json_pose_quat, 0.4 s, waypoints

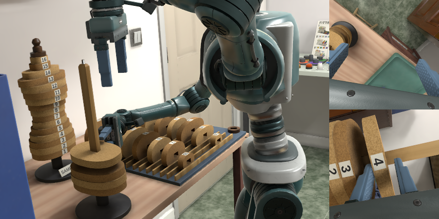R 463 58 193, 3 100 -1, 0 0 100, 33. L 316 327 468, 0 0 -100, 0 100 0, 110. Base. Camera 64 1143 654, 18 -94 -31, -98 -16 -8
{"right": {"position": [0.463, 0.058, 0.193], "rotation": [0.008, 0.011, 0.709, 0.705], "gripper": 0.033}, "left": {"position": [0.316, 0.327, 0.468], "rotation": [0.000, 0.000, -1.000, 0.000], "gripper": 0.110}, "base": [0.000, 0.000, 0.000]}

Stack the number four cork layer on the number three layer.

{"right": {"position": [0.457, 0.003, 0.206], "rotation": [-0.012, -0.016, 0.736, 0.677]}}
